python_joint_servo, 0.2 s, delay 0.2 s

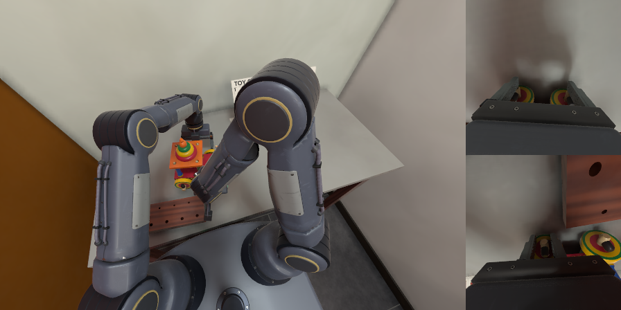R joints -50 40 -6 132 -76 31 128, 337 -31 30, 39 -9 -91, 23 97 0, 30. L joints -28 65 -9 61 -9 72 -164, 536 -16 36, -17 4 -99, -22 -97 0, 101. Torso joints 488. Base. Camera 42 -21 670, 54 -17 -82, -29 -96 0
right.servo_j([-0.877, 0.704, -0.113, 2.298, -1.324, 0.539, 2.232])
right.gripper.move(0.030)
left.servo_j([-0.490, 1.143, -0.154, 1.062, -0.152, 1.259, -2.863])
left.gripper.move(0.101)
torso.move(0.488)
base.move(0.000, 0.000, 0.000)

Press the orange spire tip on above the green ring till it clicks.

right.servo_j([-0.878, 0.705, -0.115, 2.298, -1.327, 0.539, 2.235])
left.servo_j([-0.492, 1.136, -0.153, 1.077, -0.152, 1.255, -2.861])
